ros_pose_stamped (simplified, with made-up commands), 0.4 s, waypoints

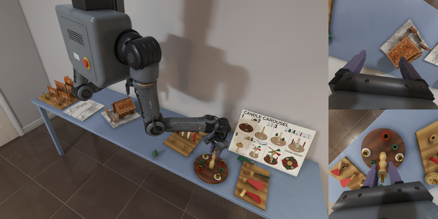R 366 -476 932, 0 0 -100, 16 99 0, 32. L 310 205 1040, 0 0 -100, -48 88 0, 94. Base. Camera -362 -747 1755, 58 56 -59, 71 -70 4
right_pose: {position: {x: 0.3655, y: -0.4759, z: 0.9322}, orientation: {x: -0.079, y: -0.997, z: 0.002, w: 0.001}}
right_gripper: {position: 0.0316}
left_pose: {position: {x: 0.3097, y: 0.2052, z: 1.0399}, orientation: {x: 0.248, y: -0.969, z: -0.001, w: 0.002}}
left_gripper: {position: 0.0940}
base: {forward: 0.0000, left: 0.0000, turn_left: 0.000}

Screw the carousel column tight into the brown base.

right_pose: {position: {x: 0.3655, y: -0.4759, z: 0.9343}, orientation: {x: 0.361, y: -0.933, z: 0.003, w: 0.001}}
left_pose: {position: {x: 0.3101, y: 0.2054, z: 1.0398}, orientation: {x: 0.248, y: -0.969, z: -0.001, w: 0.002}}
base: {forward: 0.0001, left: 0.0001, turn_left: 0.000}
